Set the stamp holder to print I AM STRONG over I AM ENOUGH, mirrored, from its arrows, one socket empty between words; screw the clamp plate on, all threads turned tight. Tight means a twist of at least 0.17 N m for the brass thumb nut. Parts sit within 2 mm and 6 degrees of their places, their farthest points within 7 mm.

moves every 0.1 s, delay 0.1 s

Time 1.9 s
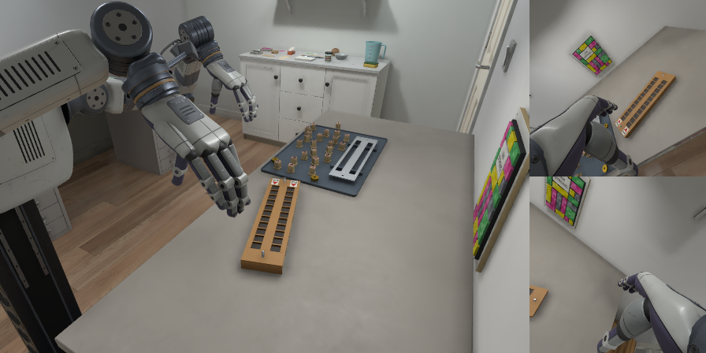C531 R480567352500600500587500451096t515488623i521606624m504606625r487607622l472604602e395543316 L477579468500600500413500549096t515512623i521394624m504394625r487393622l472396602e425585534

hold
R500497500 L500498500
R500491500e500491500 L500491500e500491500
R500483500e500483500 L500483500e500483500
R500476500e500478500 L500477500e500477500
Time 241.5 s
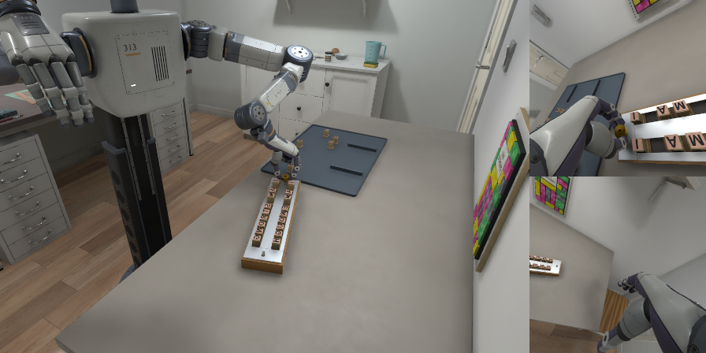C531 R423545378500600500573500431096t515488623i521606624m504606625r487607622l472604602e332536389 L518631474500600500400500503018t515470624i524438625m507437626r490457556l478458550e529559545

L500500501500548500500t500488497i499505499m500506498e501481542
L500500501500529500500t500496499i500502499m500502499
Lt500501500i500499500m500499500
L500501500500493501500t499503500i500497500m500497500
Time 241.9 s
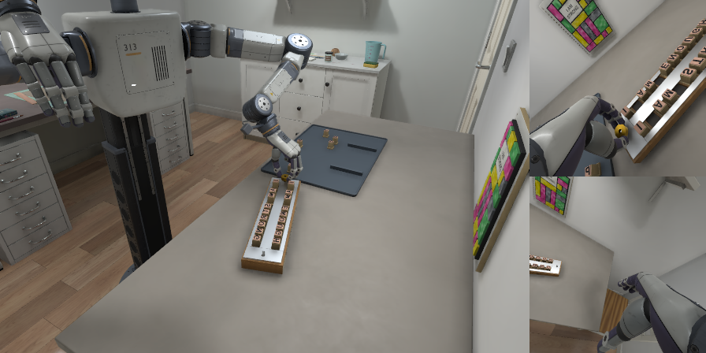C531 R423545378500600500573500431096t515488623i521606624m504606625r487607622l472604602e332536389 L518631475500600500412500547020t516471625i524436625m507435626r490457556l478458550e529553557

L500501500500479501500t499505500i500496500m500495500
L500501499500462500500t499506500i500494500m500494500r500502504l500502504
L500500499500448500500t500502500i500498500m500498499r500501504l500501503e497519455
L500500498500441500500r500501503l501502505
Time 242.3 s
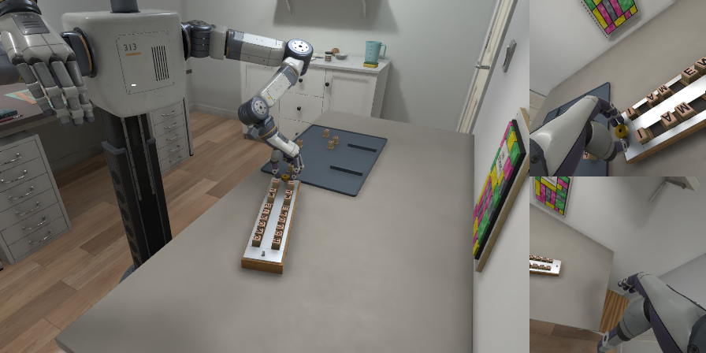C531 R423545378500600500573500431096t515488623i521606624m504606625r487607622l472604602e332536389 L518632475499600500400499498031t515476625i524431625m507430626r490458559l478459553e529559545

L500499498500443499500t500493500i500504500m499506500r500502507l501502506e492521461
L499500500501462499500i500504500
L500500500501487500500t500494500i500504500m500505500r500501505l500500503
L500500501500512500500t500495500i500505500m500501499
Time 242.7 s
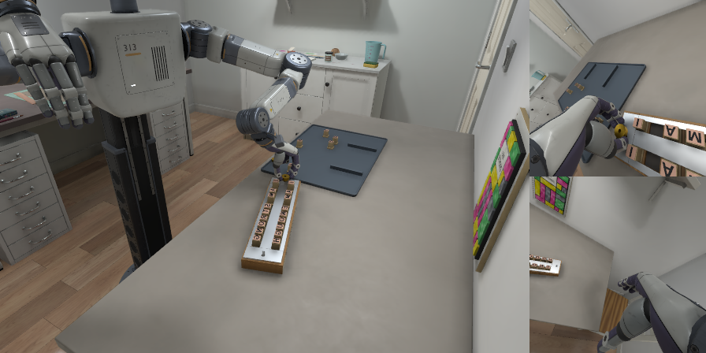C531 R423545378500600500573500431096t515488623i521606624m504606625r487607622l472604602e332536389 L518632474500600500416500446021t515471625i524435625m506434626r490460566l479461559e527565534

L500499501500531500500t500499499i499500500m500502499
L500500501500546500500t500494498i499501499m500504498r500500499e507481529
L500500500500554500500t499489496i499503498m500506498r500500497l501500497
L500500501500554500500t500484495i499506498m500507497e504478543
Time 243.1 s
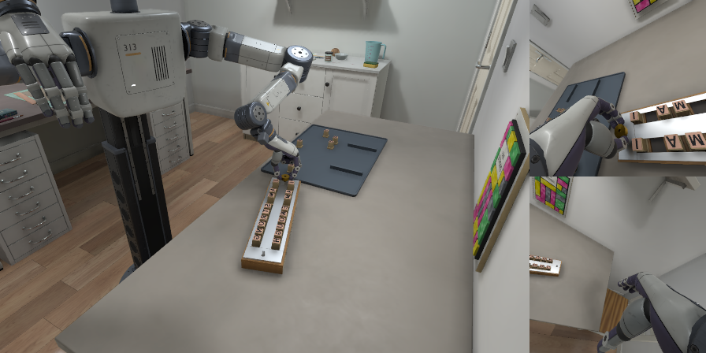C531 R423545378500600500573500431096t515488623i521606624m504606625r487607622l472604602e332536389 L518632474500600500400500503019t516470624i523436625m506435625r490460565l479461559e529559545

L500499501500547500500t500489497i500504499m500505498l501500499
L500499501499529500500t500497499i500501500m500502499r500500501l500500501
Lt500502500i500498500m500499500r500500502
L501500500500494500500t499504500i500496500m500497500l499500502
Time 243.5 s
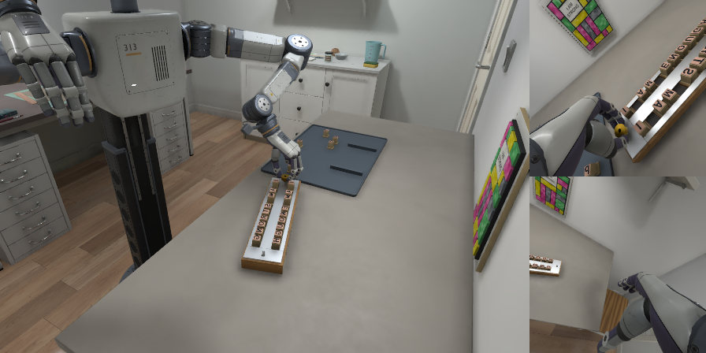C531 R423545378500600500573500431096t515488623i521606624m504606625r487607622l472604602e332536389 L518632475500600500411500546021t518470624i524435625m506435625r490460565l479461558e529554557

L500500499500479500500t499505500i500496500m500496500
L500500499500462500500l500500501e500512464
L500500499500448500500t499501500i500501500m500499500
L500500499500442500500t499500500i500501500e494521455
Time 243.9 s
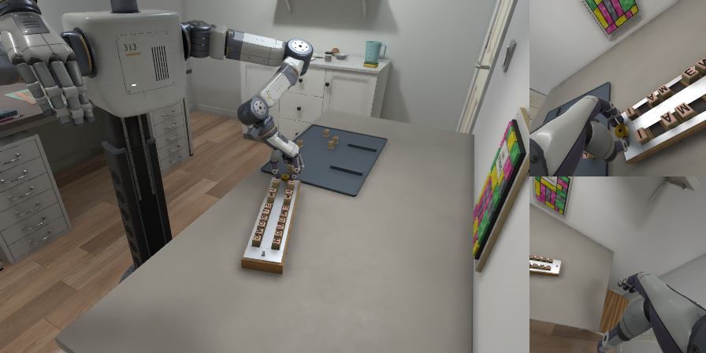C531 R423545378500600500573500431096t515488623i521606624m504606625r487607622l472604602e332536389 L518631474500600499400500497029t516475624i524432625m506431625r490460565l478461559e529559545

L500500499501444500500t499495500i500503500m500504500r500500501
L500500499501464500500i500503500
L499500500t499496500i500503500m500504500
L500500501500512500500t499496500i500503500m500499500
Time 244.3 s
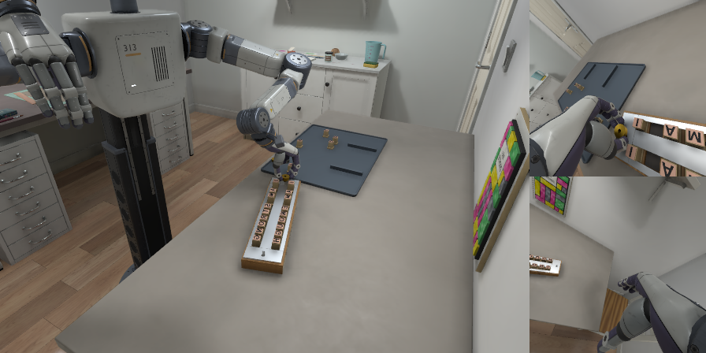C531 R423545378500600500573500431096t515488623i521606624m504606625r487607622l472604602e332536389 L518632474500600500416500446022t515471624i524435625m506434625r490460566l478461559e527566534

L500500501500531500500t499500500i500499501m500501500e506486518
L500500501500546500500t500495499i499501500m500503499r500499499l501500499
L500500501500555500500t500489497i499504499m500506498r500500497l501500497e507477540
L500500502500554500500t501486496i499506498m500506498
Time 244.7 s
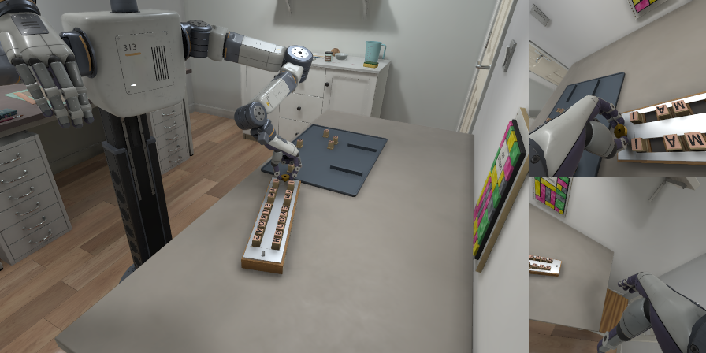C531 R423545378500600500573500431096t515488623i521606624m504606625r487607622l472604602e332536389 L518632474500600500400500503020t516470624i523436625m506435625r490460565l479461558e529559545

L500499502500547500500t500487496r500500497l501500497
L500499501499529500500t500486496i499506499m499507498r500500497
Lt499487496i499506498r500500497l500500498
Lm500508497r500500497l500500498
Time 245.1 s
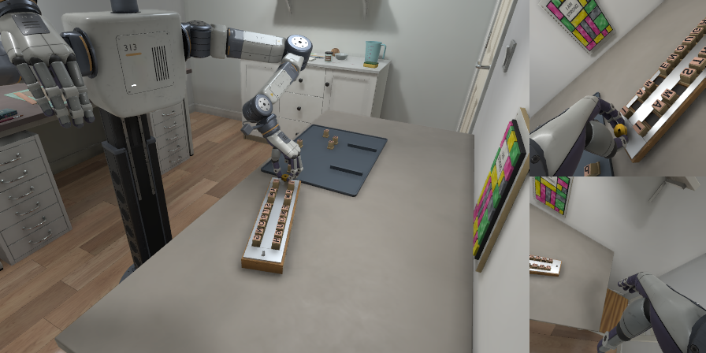C531 R423545378500600500573500431096t515488623i521606624m504606625r487607622l472604602e332536389 L517632474500600500411500546019t517469624i523436625m506435625r491460561l479461555e529555557

Lt498492498i500504499m500505498r500500497l500500498
Lt499494498i500503499m500504498
L500499501500501500500t500498500i500501500m500501500r500500501l500500501
L501500501500500500500t501501500i500499500m500499500
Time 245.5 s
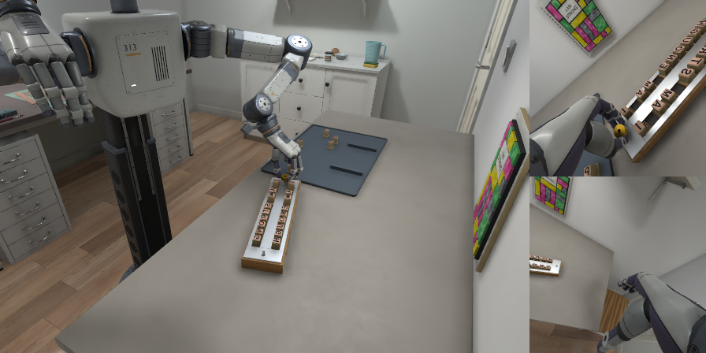C531 R423545378500600500573500431096t515488623i521606624m504606625r487607622l472604602e332536389 L517632474500600500411500547020t516470624i524436625m506435625r491460559l479461553e529555557

L500500500500491500500t500503500i500497500m500497500e501500490
L500500500500479500500t500504500i499495500m500495500
L500500499500462500500
L500501499501448500500t499501500i500499500m499500500r500500502l500500502e498518455
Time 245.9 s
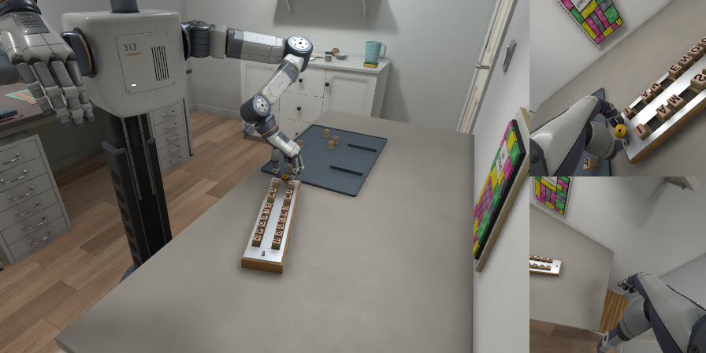C531 R423545378500600500573500431096t515488623i521606624m504606625r487607622l472604602e332536389 L518631475499600499401500517028t517474625i523431625m506430625r491460560l479461554e529557550

L500501499501442500500t499501500m500501500
L500500499501444500500t498494500i501504500m500505500r499499505l500500505
L499500500501464500500t499495500i500504500m501505500
Lt499495500i500504500m500505500
